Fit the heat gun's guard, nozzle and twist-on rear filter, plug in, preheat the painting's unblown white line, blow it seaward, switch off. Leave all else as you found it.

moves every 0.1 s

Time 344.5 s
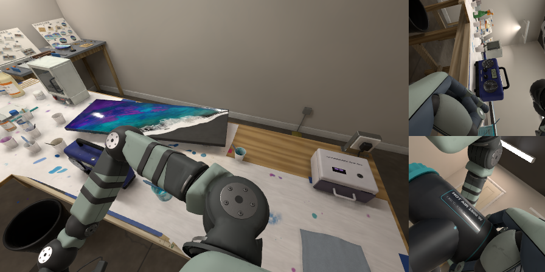C544 R435628227514571431522430432060t515505604i519582606m503571605r488567604e451576318 L425651236528447580574459447000t517463567i514460605m505463562r491466555e449627131 E429544

L512494512501499499500
L516492515
L517493515502499498500
L517494512
L518495508501499499500
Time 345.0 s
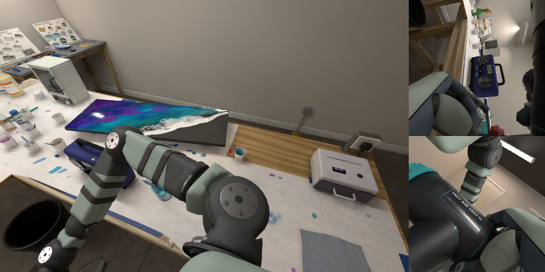C544 R435628227514571431522430432060t515505604i519582606m503571605r488567604e451576318 L434646243526445579574458447000t517463567i514460605m505463562r491466555e451629132 E429544

L516498503
L514501500
L507502499
hold
L499502499
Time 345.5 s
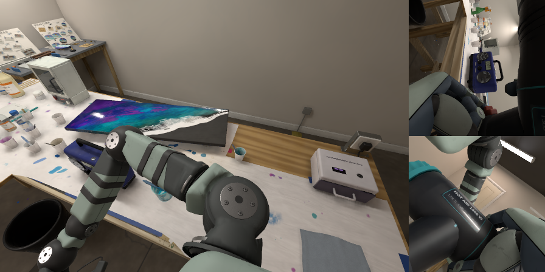C544 R435628227514571431522430432060t517505604i518583606m503571605r488567604e451576318 L440645244525445580574458448000t518462567i514460605m505463562r491466555e452630131 E429544

hold
Lt500501501
hold
Lt500502501
hold
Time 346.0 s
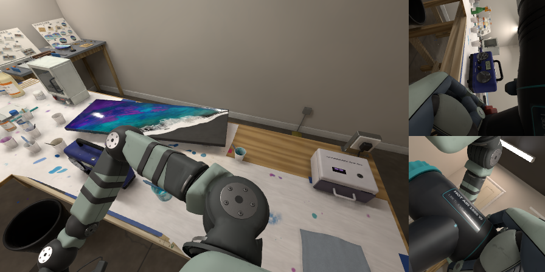C544 R435628227514571431522430432060t517505604i518583606m503571605r488567604e451575318 L440645244526445580574458447000t518462567i514460605m505463562r491466555e452630131 E429544

hold
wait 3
L499501499
L499500498
L498499496
L498498496
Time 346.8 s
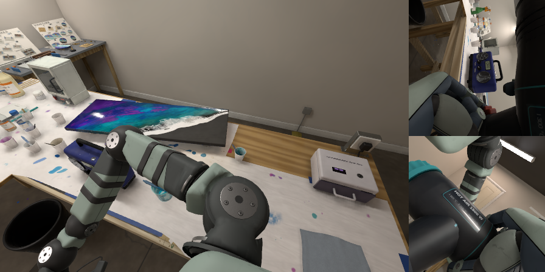C544 R435628227514571431522430432059t517505604i518583606m503571605r488566604e451575318 L440645243526445580574458447000t518463567i514459605m505463562r491466555e452629131 E429544

L498498496
L498498496
L498498496
L499498497
L499499497501500499500
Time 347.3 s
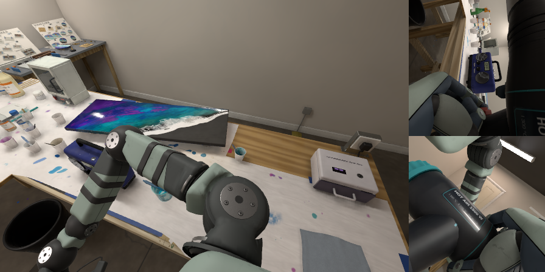C544 R435628227514571431522430432059t518505604i518583606m503571605r488566604e451575318 L439643242525445580574458448000t518463568i514457606m505463562r491466555e452627129 E429544

Lt500500501
Li501504499
hold
Li501505498
Li501507498
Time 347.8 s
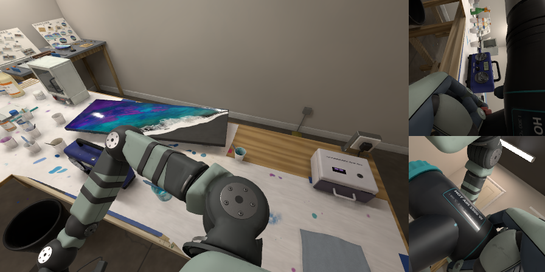C544 R435628227514571431521430432059t518505604i518583606m503571605r488566604e451575318 L440642241525444579574458447000t518463568i514457606m505463562r491466555e452627129 E429544

Lt499500500
Li501508497
L496503500i501507498
L486506501t501500500i501507498e501507507
L478509500499499501500t501500500i501506498e499507508
